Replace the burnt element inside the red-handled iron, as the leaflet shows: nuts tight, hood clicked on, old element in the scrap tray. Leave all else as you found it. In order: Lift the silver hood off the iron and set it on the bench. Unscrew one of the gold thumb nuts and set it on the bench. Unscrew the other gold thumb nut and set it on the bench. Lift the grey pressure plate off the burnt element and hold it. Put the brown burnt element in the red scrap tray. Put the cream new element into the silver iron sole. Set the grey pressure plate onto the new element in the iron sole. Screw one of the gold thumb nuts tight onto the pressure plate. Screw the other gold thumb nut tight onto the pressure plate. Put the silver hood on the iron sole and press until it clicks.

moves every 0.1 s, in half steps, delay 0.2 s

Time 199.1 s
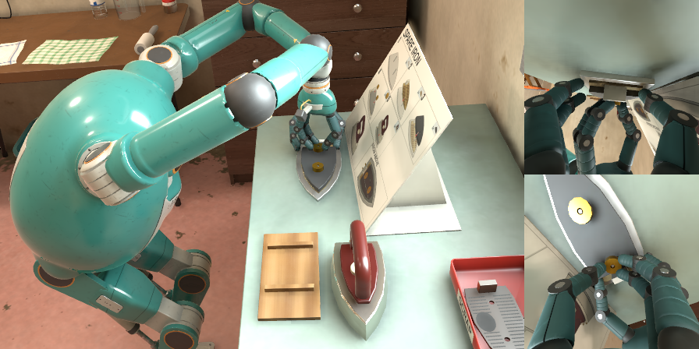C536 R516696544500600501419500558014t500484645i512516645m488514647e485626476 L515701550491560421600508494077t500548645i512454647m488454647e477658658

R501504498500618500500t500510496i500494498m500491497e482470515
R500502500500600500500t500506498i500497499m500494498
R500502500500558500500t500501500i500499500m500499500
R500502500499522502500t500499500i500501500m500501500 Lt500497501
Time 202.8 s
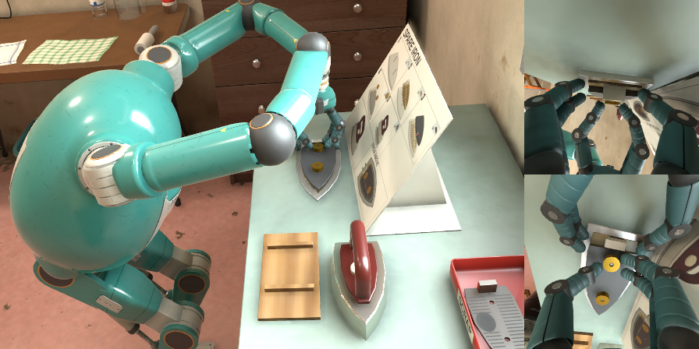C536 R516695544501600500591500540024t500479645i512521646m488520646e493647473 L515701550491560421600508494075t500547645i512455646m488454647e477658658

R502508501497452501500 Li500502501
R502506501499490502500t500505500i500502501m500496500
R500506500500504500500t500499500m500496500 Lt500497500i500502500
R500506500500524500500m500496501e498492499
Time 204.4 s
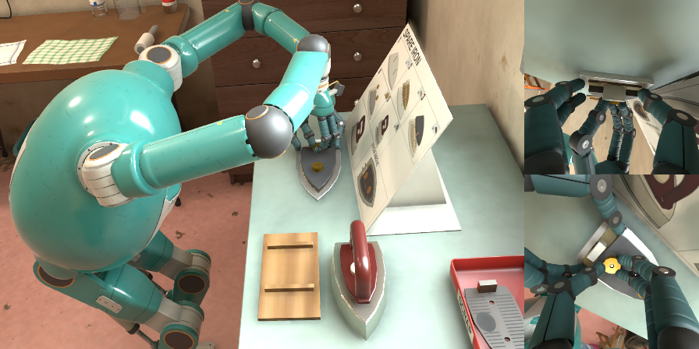C536 R515696544499600499558500418015t500483645i512516645m488513646e491641474 L515701550491560421600508495076t500547646i512455646m488454647e477658658

R509502499500612500500e493480502
R509502499500612500500e492478504 Li500499500
R509502499500614500500e493482502
R508502496500614500500t500517493i500487495m500484493e491478501
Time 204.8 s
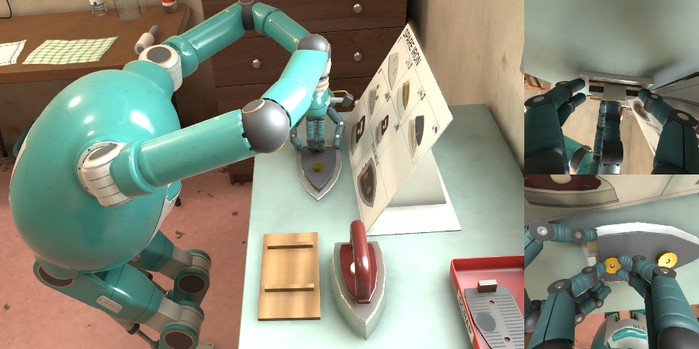C536 R515696545499600500469500405014t500484644i512516645m488513646e490637474 L515701550491560421600508494076t500547646i512455647m488454647e477658658

R506502496498612499500
R506502496498612499500
R506504496500612500500t500514495i500488496m500485494
R504504495500612500500t500509497i500491497m500488495 Li500499500
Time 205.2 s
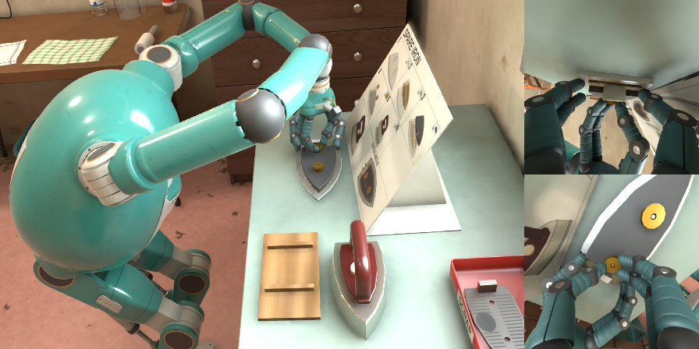C536 R516696545500600501413500452013t500485644i512517646m488514646e488633475 L515701550491560421600508494076t500547645i512455646m488454647e477658658

R504506495499612502500t500504499i500496499m500493498e489476507
R504508495499612502500
R502508494499612502500
R499508496499614502500t500503498i500497499m500494497
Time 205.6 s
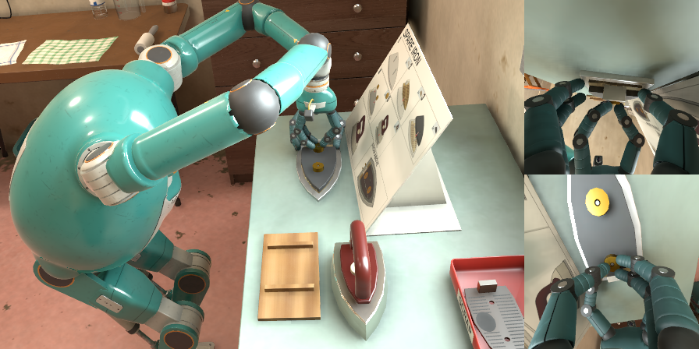C536 R516695544500600501406500533007t500489643i512514645m488512646e486628475 L515701550491560421600508495076t500547645i512454646m488454647e477658658

R499510497499610502500t500504498m500494497 Li500499501
R499510497500594500500i500495498m500493497e487476513
R501508498499554502500t500505498
Rt500506497i500495498m500493497
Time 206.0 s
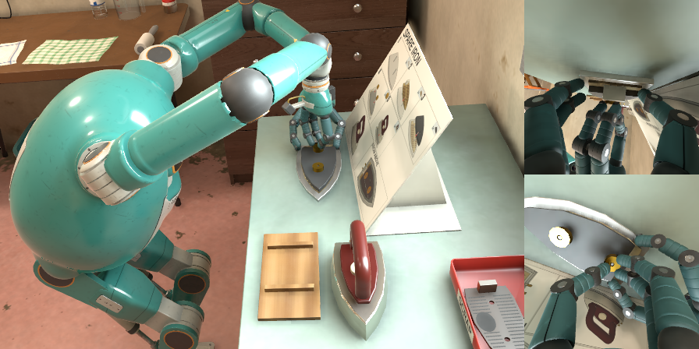C536 R516695544501600501461499592006t500489642i512515645m488511645e484623477 L515701550491560421600508495076t500547645i512454646m488454647e477658658

Rt500507497i500494498m500492497 Li500499500
Rt500508497m500491497
R499510497498516499500
R498510499500558500500t500510496i500492498m500490496
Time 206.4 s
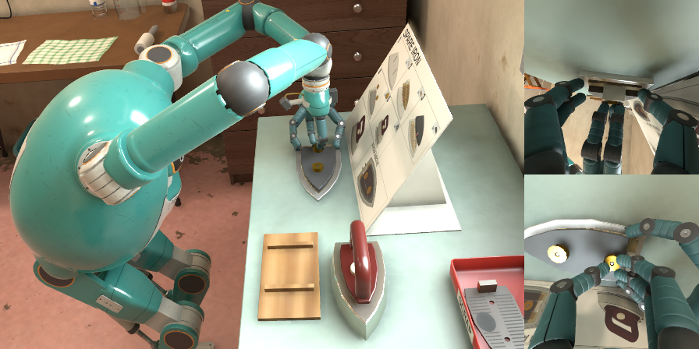C536 R516695544500600501483499599006t500489642i512514644m488510645e482621478 L515701550491560421600508494076t500547645i512454647m488454647e477658658

R498510499499578502500
R496510499499550502500t500511495i500491497m500491496
R496510501499516502500t500512494i500489496 Li500501500
hold
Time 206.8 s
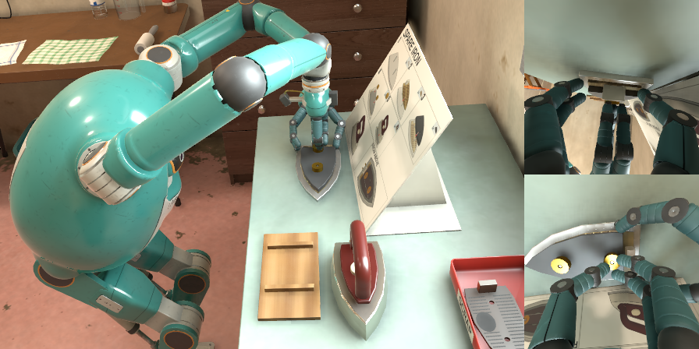C536 R517695544501600500521500598004t500489643i512515645m488506644e481619480 L515701550491560421600508494076t500546645i512453647m488454647e477658658

Lt500499501
Rt500511495i500490497m500494497
R497508501t500505498i500495498m500501499
Rt500495502i500502501m500510502
Rt500490503i500505502m500514503 Lt500499500i500502500
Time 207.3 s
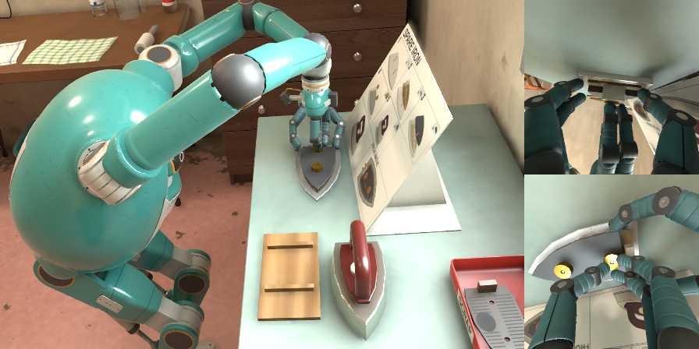C536 R516695544501600500524500597004t500489643i512515645m488506644e481619480 L515701550491560421600508494076t500546646i512453647m488454647e477658658

R497508501t500489503i500506502m500513503 Lt500501500
Rt500488503
Rt500490502i500502500
Rt500497501m500501500
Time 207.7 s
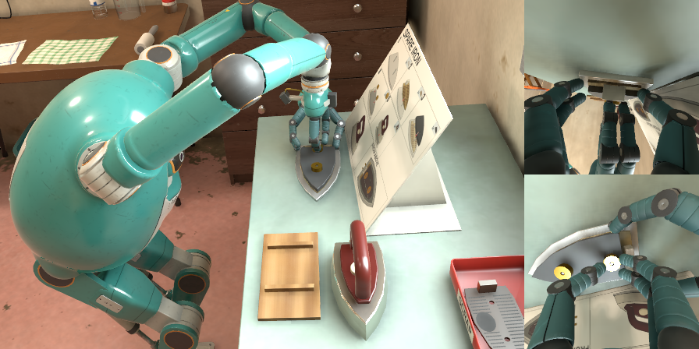C536 R516695544501600500524500597022t500479645i512518646m488519646e481619480 L514701550491560421600508494076t500547646i512454646m488454647e477658658

Rt500501500
R502502501t500503499i500503501
R502498501
R502488501
R503478492500496500500t500494500i500511501m500507500 L499514504
R505470472500486500500t500493500i500508500m500508500 L499500508i500502500
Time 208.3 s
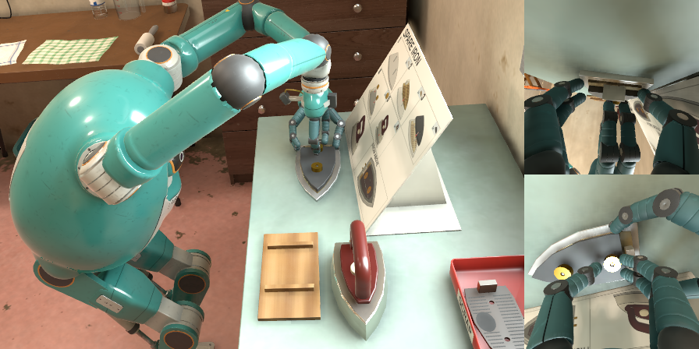C536 R516695544500600500524500597025t500478645i512520646m488520647e481618480 L514701550491560421600508494076t500547646i512454646m488454647e477658658

R508464448500474500500 L499486521504500506500
R509454425500462500500t500497500 L500478544504500501500
R510448410500454500500 L501478558505500498500i500499500
R510448404500452500500e482512418 L501486553505500498500
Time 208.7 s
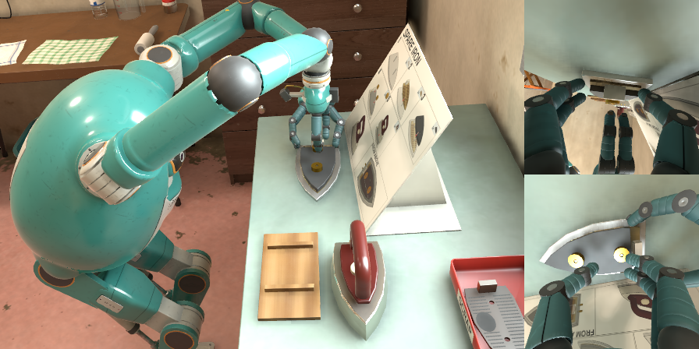C536 R517688536501600500510500599039t500472645i512528647m488527647e478617470 L514699553489562422599510494076t500547646i512455646m488454647e474656660

R512452403500452500500e492532419 L500492536
R513452401497452501500e488530426 L502496518
R513450401497452501500 L502500505501500498500
R512452403498450499500
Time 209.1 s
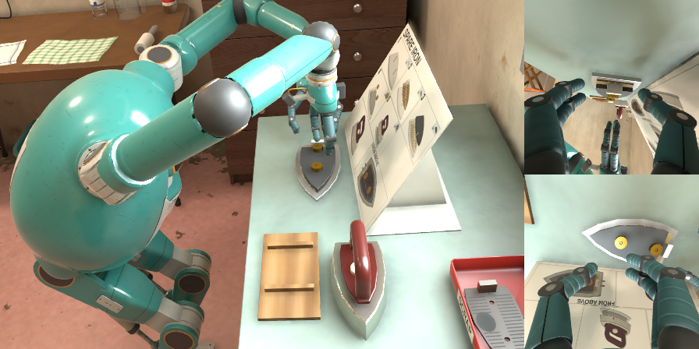C536 R519678518501600501478499598040t500471645i512528647m488528647e475620456 L515696563491564423600508495076t500547646i512454646m488454647e470655664

R511460400500448500500 L498500499
R512470398499448502500
R513478395497448501500
R514488393498448499500
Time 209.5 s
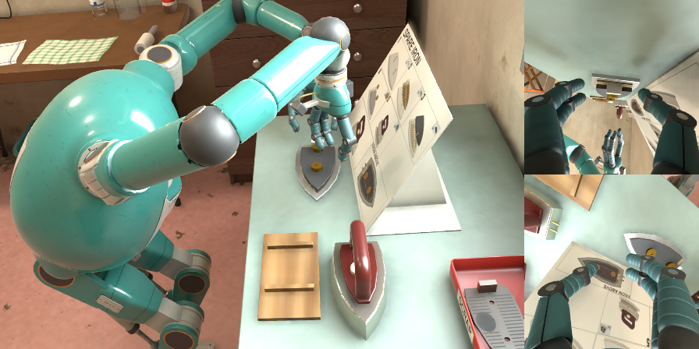C536 R522667496501600501444499583040t500471645i512528647m488528647e470623443 L515696563491564424600507495076t500547646i512454646m488454647e469655664

R512496392500446500500e471512460
R512500392500446500500e472512465
R512500392498446499500e478514471
R515502391498446499500e483516475 Le501494498
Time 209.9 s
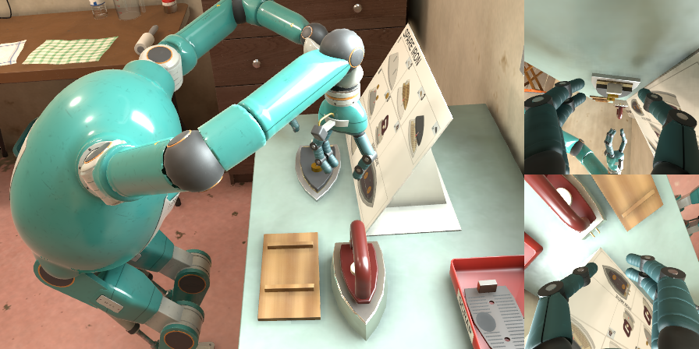C536 R525664472500600501416499555040t500471645i512528647m488528647e464627433 L515696563491564424600507495076t500547646i512454646m488454647e469654664

R513500396498450499500e488514481
R509502412500456500500e494510487
R507502437500468500500
R504500470498484499500
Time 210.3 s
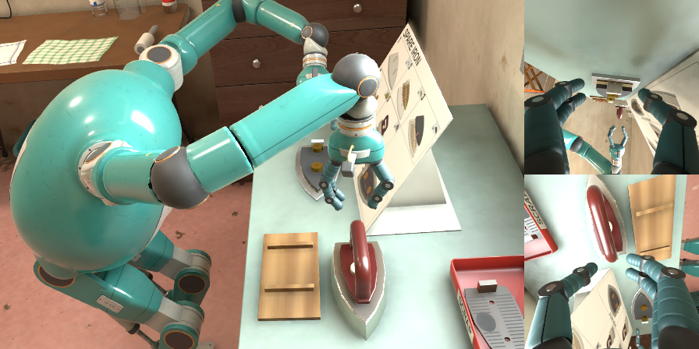C536 R528664449500600501402500518040t500471645i512528647m488528647e460630428 L515696563491564424600507495076t500547646i512454646m488454647e469654664

hold
hold
hold
R500500500
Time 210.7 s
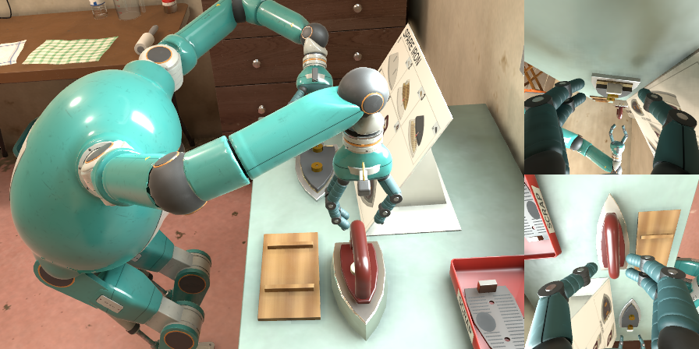C536 R529664440500600501400500504040t500471645i512528647m488528647e460631427 L515696563491564424600507495076t500547646i512454646m488454647e469654664

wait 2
R499518502t500501500i500498500m500499500
R499536504500498500500t500506499i500495499m500496499
R499544504t500501500i500499500m500499500
R499542504
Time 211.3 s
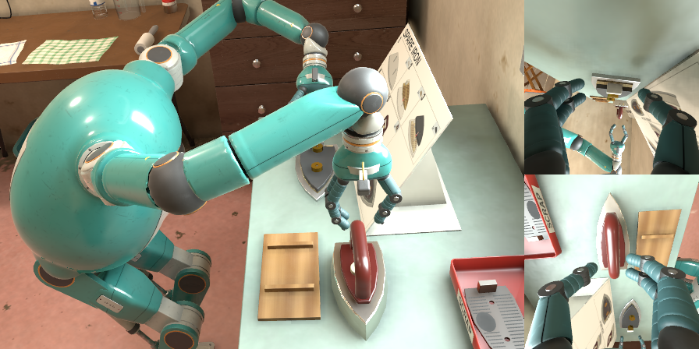C536 R529665441500600500400500504040t500471645i512528647m488528647e459632426 L515696563491564424600507495076t500547646i512454646m488454647e469654664

R499538502
R500532500
R500532500
R499528502
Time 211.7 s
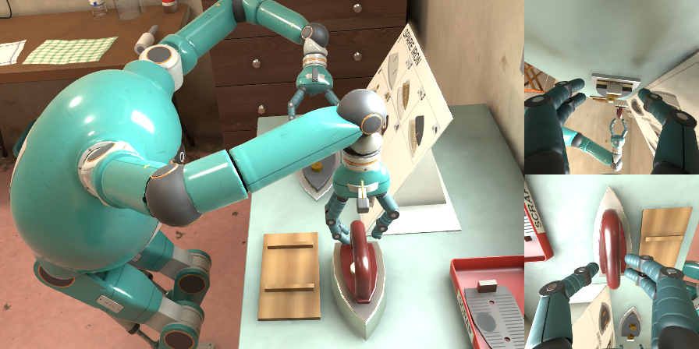C536 R529674441500600500400500503037t500473645i512527647m488526647e458635423 L515696563491564424600507495076t500547646i512454646m488454647e469654664

R500516500
hold
R500500500
Rt500504500i500496500m500496500
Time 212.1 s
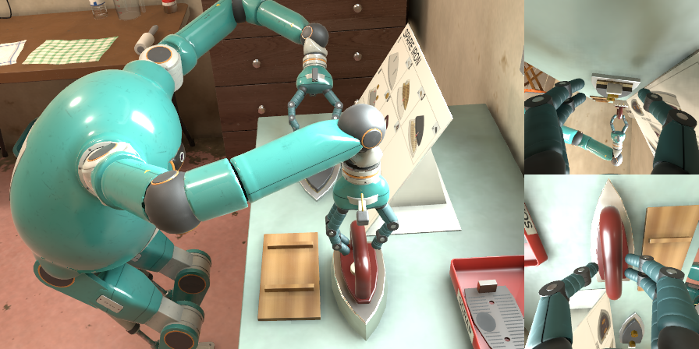C536 R529680441500600501400500503037t500473645i512527647m488526647e457637422 L515696563491564424600507495076t500547646i512454646m488454647e469654664

Ri500495500m500495500
Rt500504500i500495500m500495500
Rt500504500i500495500m500495500
Rt500504500i500495500m500495500
Rt500504500i500495500m500495500
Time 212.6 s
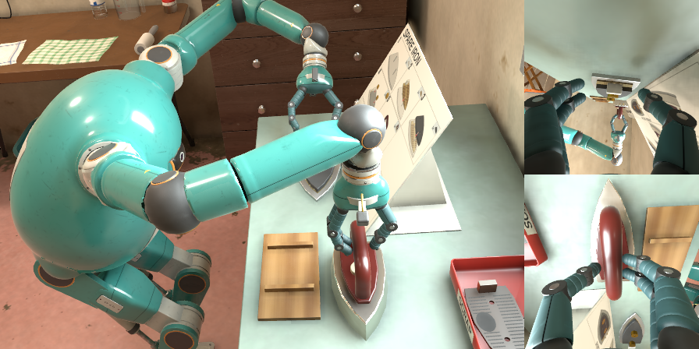C536 R529680441500600501400500503028t500477645i512522647m488522647e457637422 L515696563491564424600507495076t500547646i512454646m488454647e469654664

Rt500504500i500500499m500501500
Rt500505498i500495498m500495498
Rt500519492i500485494m500485494
Rt500530484i500475489m500474489
Rt500533481i500472487m500472487
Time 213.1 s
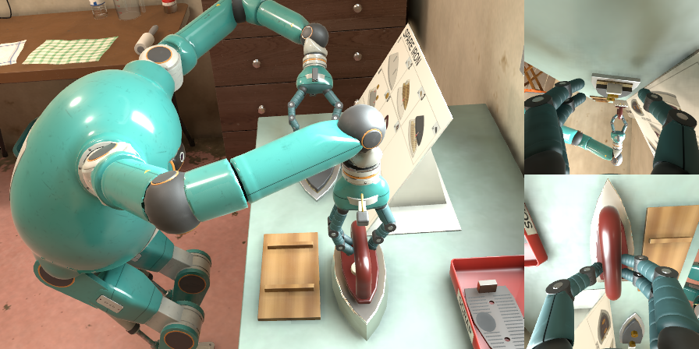C536 R529680441500600501400500503020t500481645i512519646m488519646e457637422 L515696563491564424600507495076t500547646i512454646m488454647e469654664

Ri500473488
R500498500
hold
hold
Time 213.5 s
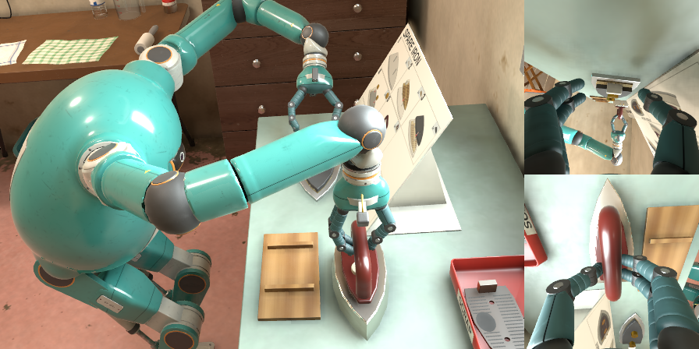C536 R529680441500600501400500503018t500483644i512518646m488518646e457637422 L515696563491564424600507495076t500547646i512454646m488454647e469654664

hold
hold
R497496501
hold
R500496500498500499500
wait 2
R500476500
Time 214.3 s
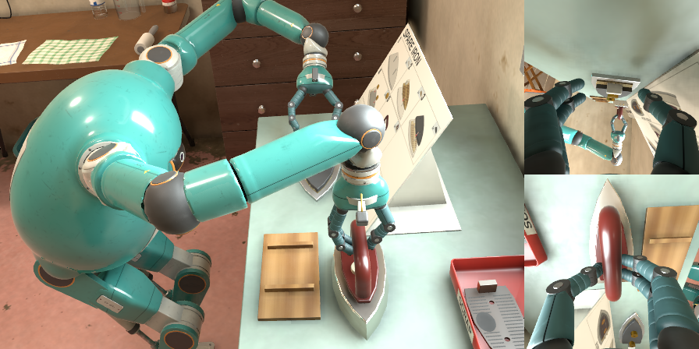C536 R529680441500600500400500503018t500483644i512518646m488518646e457637422 L515696563491564424600507495076t500547646i512454646m488454647e469654664

R499452502
R499428504
R496416511
R486432540e505468521
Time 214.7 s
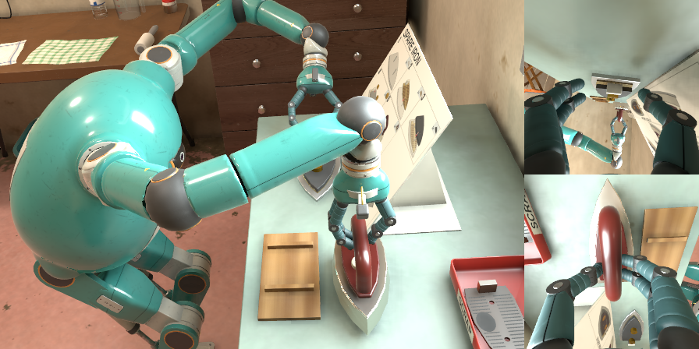C536 R529675441500600500400500503018t500483644i512518646m488518646e458635423 L515696563491564424600507495076t500547646i512454646m488454647e469654664

R474458569
R468478586
R466492592
R467498596
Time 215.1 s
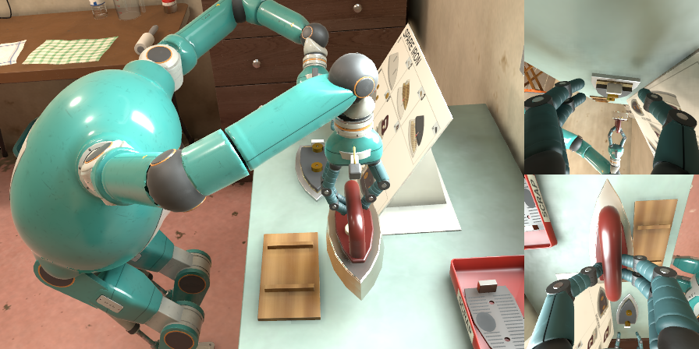C536 R526661450500600500400500503018t500483644i512518646m488518646e459630427 L515696563491564424600507495076t500547646i512454646m488454647e469654664

R467498595502502501500
R465498594e508480520
R465498594e510478525
R465498594e515478531
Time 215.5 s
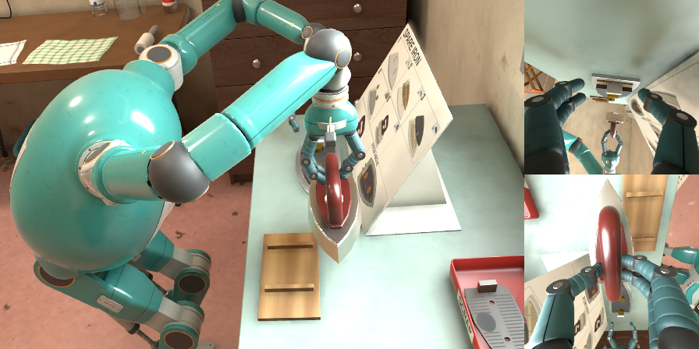C536 R517661472500600500400500504018t500483644i512518646m488518646e460626430 L515696563491564424600507495076t500547646i512454646m488454647e469654664

R467498595
R467496595
R465498594
R465498594
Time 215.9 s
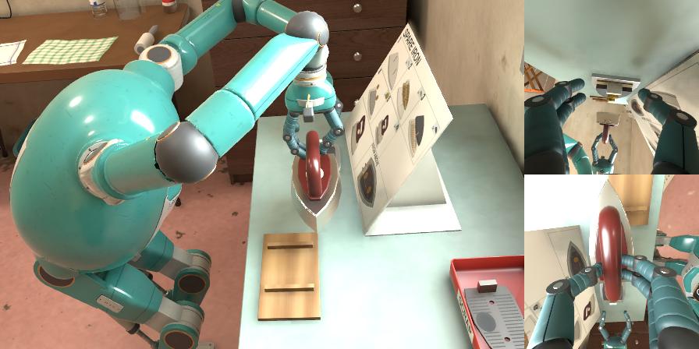C536 R509661493500600499400500504018t500483644i512518646m488518646e465622438 L515696563491564424600507495076t500547646i512454646m488454647e469654664

R465498596e520474553
R465500594e516474556
R468508586502502501500e524490553
R479524560e527510533
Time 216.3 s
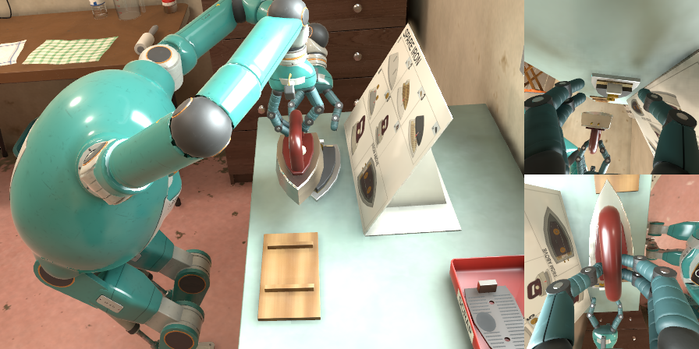C536 R503661511500600499400500504018t500483644i512518646m488518646e468618446 L515696563491564424600507495076t500547646i512454646m488454647e469654664

R490536530e521516514
R497526509e511512504
L500500500
hold
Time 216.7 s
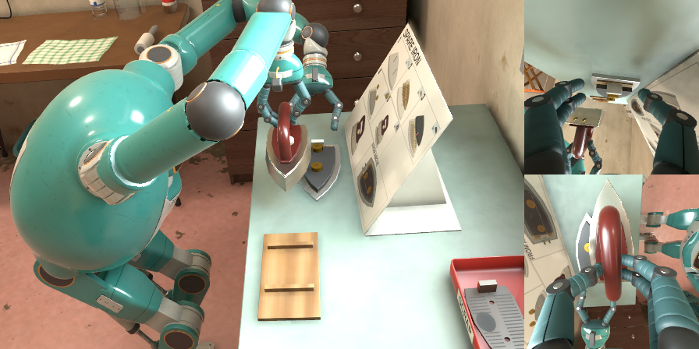C536 R498666525500600500400500505018t500483644i512518646m488518646e473618454 L515696563491564424600507495076t500547646i512454646m488454647e469654664

hold
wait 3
R501500498
hold
R500500500
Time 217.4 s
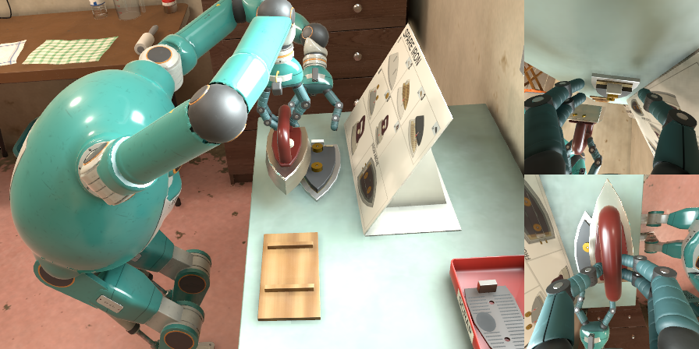C536 R498667525500600500400500505018t500483644i512518646m488518646e474619454 L515696563491564424600507495076t500547646i512454646m488454647e469654664

hold
hold
R519500513
R540500526497502501500
R551502535
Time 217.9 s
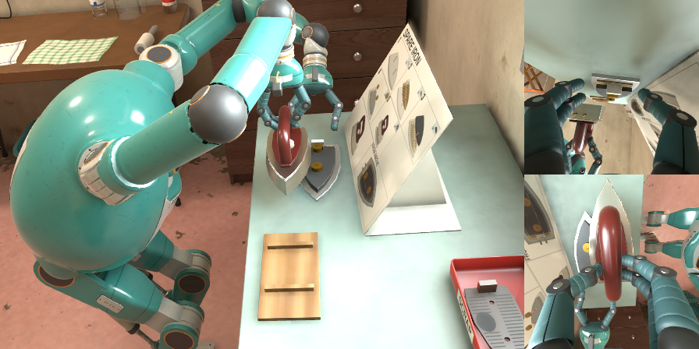C536 R499667526500600500400500505018t500483644i512518646m488518646e474619455 L515696563491564424600507495076t500547646i512454646m488454647e469654664

R553502535499502502500
R551504535499502502500
R546506531497502501500
R529514521
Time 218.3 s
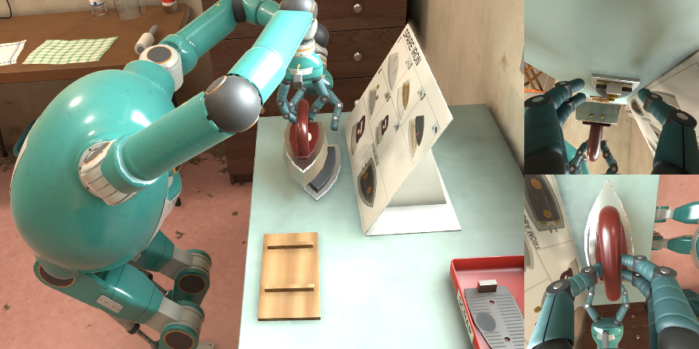C536 R510668533498600499400498507018t500483644i512518646m488518646e480621467 L515696563491564424600507495076t500547646i512454646m488454647e469654664

R512522508500500500500
R504528501
R500528500
R499526502
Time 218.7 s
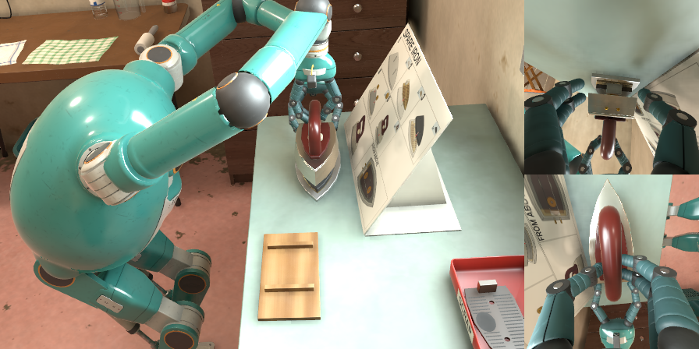C536 R515673536497600498400497507018t500483644i512518646m488518646e483624470 L515696563491564424600507495076t500547646i512454646m488454647e469654664

R500522500
R498516499
R500512500
R500506500
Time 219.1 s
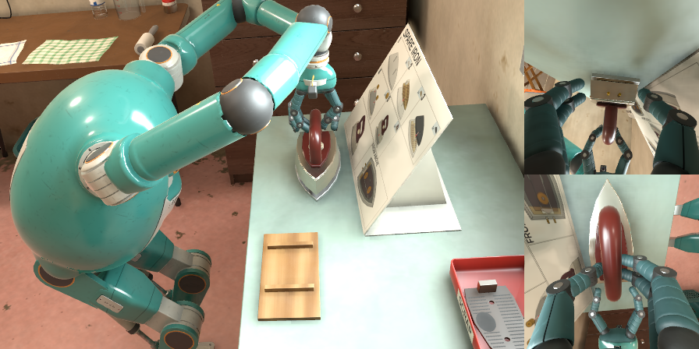C536 R515678536497600498400497507018t500483644i512518646m488518646e484626470 L515696563491564424600507495076t500547646i512454646m488454647e469654664

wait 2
R501498498
R501496498
R503498499
R502502501
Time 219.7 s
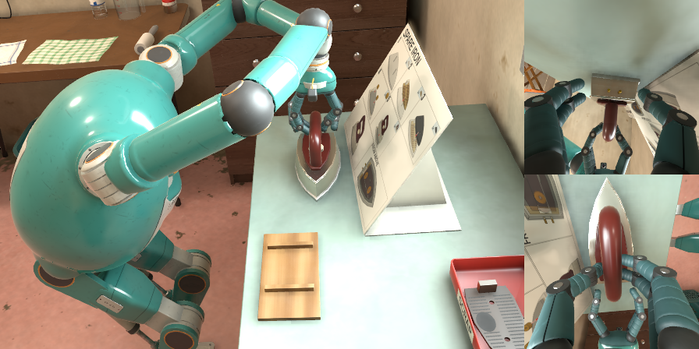C536 R515679536497600498400497507018t500483644i512518646m488518646e484626469 L515696563491564424600507495076t500547646i512454646m488454647e469654664

R500506500t500530483m500472487
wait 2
R500506500t500516493i500486495m500485495
Rt500501500i500499500m500499500
Rt500499500i500501500m500501500
Rt500498500i500502500m500502500
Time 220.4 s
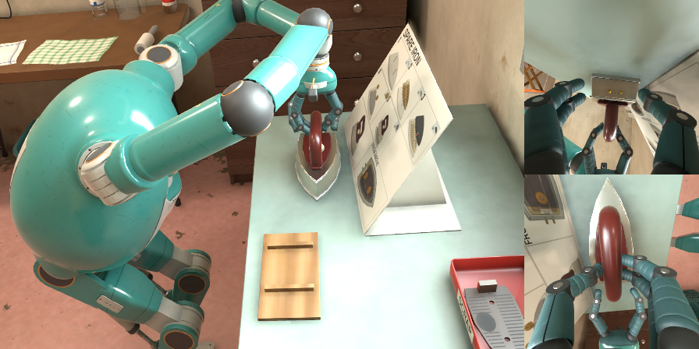C536 R515679536497600499400497507018t500482644i512518646m488518646e484626469 L515696563491564424600507495076t500547646i512454646m488454647e469654664

hold
Ri500501500m500501500
R500486500501500498500t500499500i500501500m500502500
R498462499502502494500t500498501i500502500e486476497
